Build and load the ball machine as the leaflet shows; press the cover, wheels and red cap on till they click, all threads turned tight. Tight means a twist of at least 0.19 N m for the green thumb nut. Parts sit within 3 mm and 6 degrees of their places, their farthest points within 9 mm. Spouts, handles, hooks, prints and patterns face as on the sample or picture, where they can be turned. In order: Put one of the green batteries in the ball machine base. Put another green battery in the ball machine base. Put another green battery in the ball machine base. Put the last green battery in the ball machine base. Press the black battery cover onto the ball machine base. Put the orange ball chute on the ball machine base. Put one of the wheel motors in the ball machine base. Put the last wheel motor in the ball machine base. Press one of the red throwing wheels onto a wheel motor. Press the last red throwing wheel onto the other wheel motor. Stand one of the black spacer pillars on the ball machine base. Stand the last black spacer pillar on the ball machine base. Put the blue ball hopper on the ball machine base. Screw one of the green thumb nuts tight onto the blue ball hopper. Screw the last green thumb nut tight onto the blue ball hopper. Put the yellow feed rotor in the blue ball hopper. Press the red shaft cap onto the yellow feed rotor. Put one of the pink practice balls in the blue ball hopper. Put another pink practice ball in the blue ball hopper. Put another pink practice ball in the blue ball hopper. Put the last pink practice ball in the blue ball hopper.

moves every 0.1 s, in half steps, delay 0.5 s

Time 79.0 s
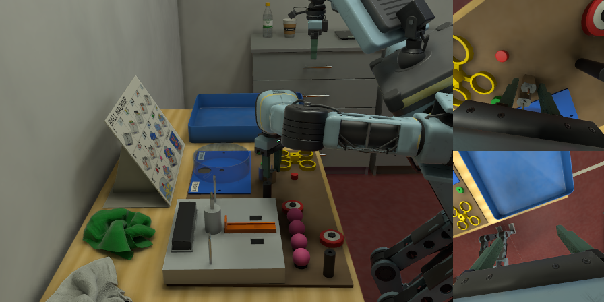C525 R577612691499600499515501599110e654571695 L532674577500600500433500426036e543604501

L500498500
L500488496
L498474490500502500500e502482492
L496458476500508500500e502470477
L495448460500512500500
L491446440500516500500
L489448426499520497500
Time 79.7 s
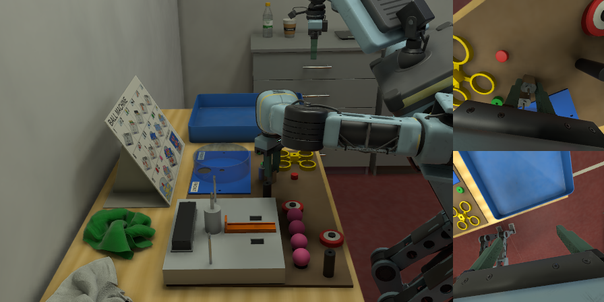C525 R577612691499600499515501599110e654571695 L532673576500600500432500426028e543604501

L487456416498522499500
L487466412500524500500e521482421
L486480406500524500500
L485490404500524500500
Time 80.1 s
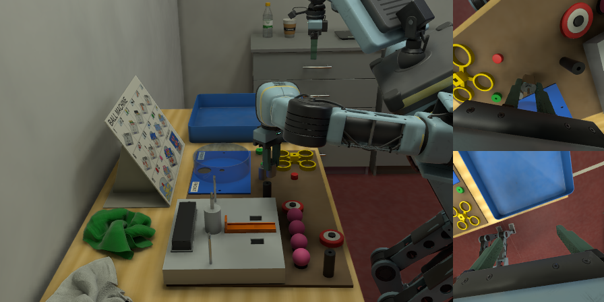C525 R577612692499600499515501599110e654571695 L531663568500600500427500432028e544598492

L486498402498526499500
L486502402498526499500
L486504402500526500500e537510429
L484504401500526500500e543504430
